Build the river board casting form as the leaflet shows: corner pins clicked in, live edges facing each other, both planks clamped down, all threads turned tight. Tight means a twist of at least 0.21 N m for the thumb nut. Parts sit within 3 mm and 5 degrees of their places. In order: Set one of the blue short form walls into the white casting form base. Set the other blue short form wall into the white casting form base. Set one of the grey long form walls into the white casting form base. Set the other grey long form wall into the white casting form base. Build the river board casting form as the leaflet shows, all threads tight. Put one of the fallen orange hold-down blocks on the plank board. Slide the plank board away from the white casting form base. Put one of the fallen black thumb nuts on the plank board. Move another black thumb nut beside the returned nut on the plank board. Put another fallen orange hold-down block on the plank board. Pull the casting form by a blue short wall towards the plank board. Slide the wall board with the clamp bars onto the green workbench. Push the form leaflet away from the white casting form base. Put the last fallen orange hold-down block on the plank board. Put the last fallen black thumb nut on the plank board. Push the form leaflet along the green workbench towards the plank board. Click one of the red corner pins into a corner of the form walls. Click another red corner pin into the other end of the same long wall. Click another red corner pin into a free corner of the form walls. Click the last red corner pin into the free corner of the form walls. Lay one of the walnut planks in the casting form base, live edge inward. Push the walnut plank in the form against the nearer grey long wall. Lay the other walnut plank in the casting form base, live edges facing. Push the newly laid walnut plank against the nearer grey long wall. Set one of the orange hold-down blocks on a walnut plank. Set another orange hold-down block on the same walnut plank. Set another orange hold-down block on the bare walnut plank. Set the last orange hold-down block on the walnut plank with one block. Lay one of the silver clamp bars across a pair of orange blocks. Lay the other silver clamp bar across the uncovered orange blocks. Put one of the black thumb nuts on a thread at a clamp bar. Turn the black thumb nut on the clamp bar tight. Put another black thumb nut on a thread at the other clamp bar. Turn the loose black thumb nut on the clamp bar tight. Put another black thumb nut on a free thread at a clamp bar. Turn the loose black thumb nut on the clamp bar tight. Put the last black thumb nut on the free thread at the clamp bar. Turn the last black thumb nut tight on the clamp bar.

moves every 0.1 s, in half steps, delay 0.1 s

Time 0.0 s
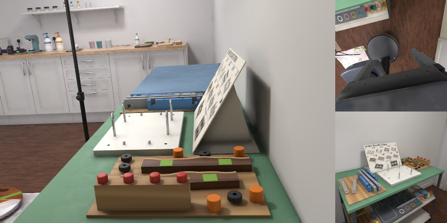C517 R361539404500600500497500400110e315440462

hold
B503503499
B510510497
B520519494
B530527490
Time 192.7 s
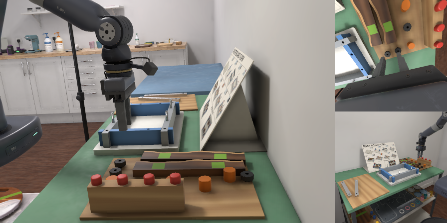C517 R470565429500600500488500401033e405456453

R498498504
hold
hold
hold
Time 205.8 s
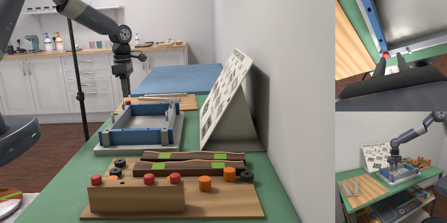C517 R458570539500600500489500401033e402461500

R499490394
R500494392
R499496389
R498498391
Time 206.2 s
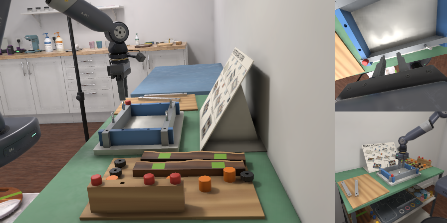C517 R458568516500600501489501401033e400455489

R500496392
R499496389
R499496389
R498496391
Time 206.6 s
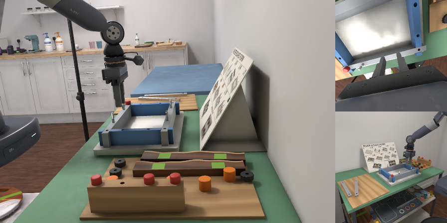C517 R458567492500600501489501401033e398451478

R498496391
R499496389
R499496389497502501500
R499496389
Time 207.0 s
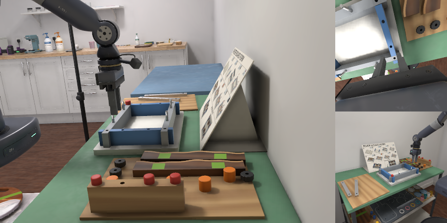C517 R458566468500600501489501401033e396450468

R501496390498500499500
R500496392
R499496389
R498496391
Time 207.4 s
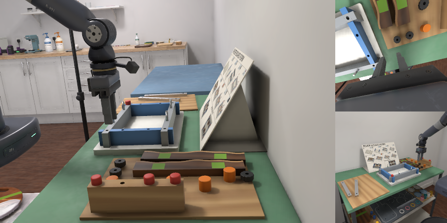C517 R458566444500600500489500401033e396450458

R498496391
R500496392
R500496392
R500498392
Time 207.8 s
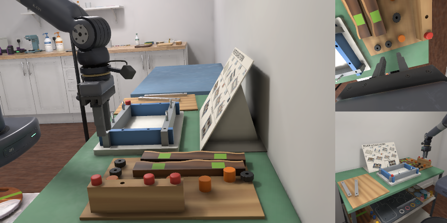C517 R458565420500600501489500401033e398452448

R499498394
R499504398
R498514409
R499520432
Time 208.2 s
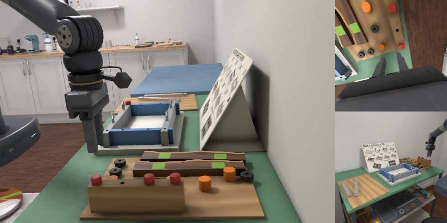C517 R458566397500600501489501401033e400457437

R499522463
R499518488
R499510497
hold
